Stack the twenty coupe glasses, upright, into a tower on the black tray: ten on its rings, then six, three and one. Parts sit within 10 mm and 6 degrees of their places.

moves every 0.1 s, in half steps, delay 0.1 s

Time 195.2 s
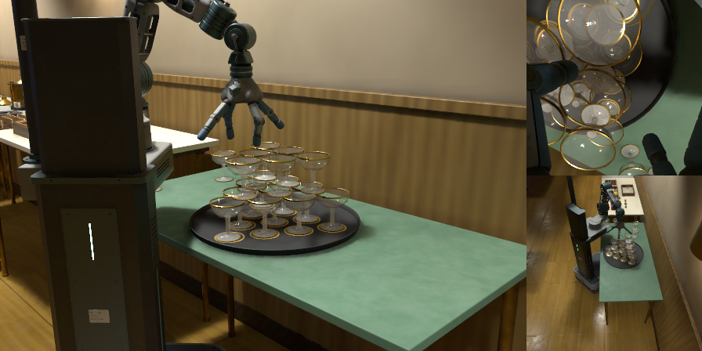C515 R484576619500600500442500582105t500438657i626500636m500562658r374500636e422476634

R497500614502504501500
R500500613502504501500
R500500611502506501500
R500502613
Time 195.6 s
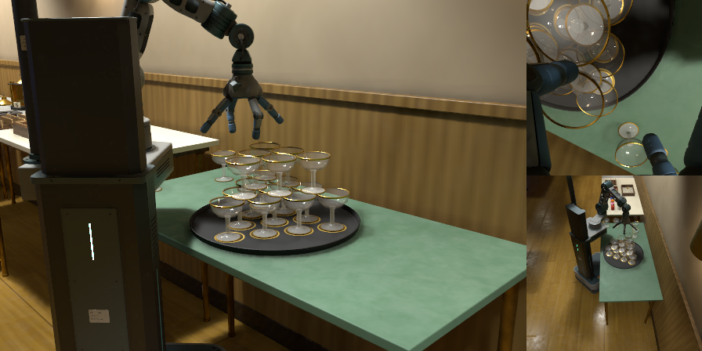C515 R484576643500600499445500584105t500438657i626500636m500562658r374500636e421476640

R499512610503504499500
R499524608501504498500
R500540602501504498500
R499556595502504501500
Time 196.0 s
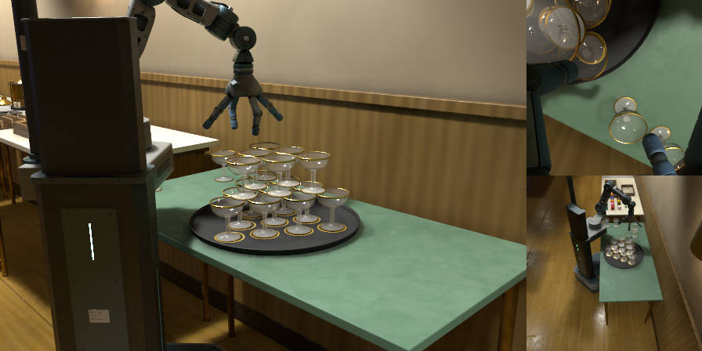C515 R484579666500600499448501586105t500438657i626500636m500562658r374500636e425479648

R500564591502504501500
R501566590503504499500e533542549
R501562583e528542547
R499556574501502498500e524538545
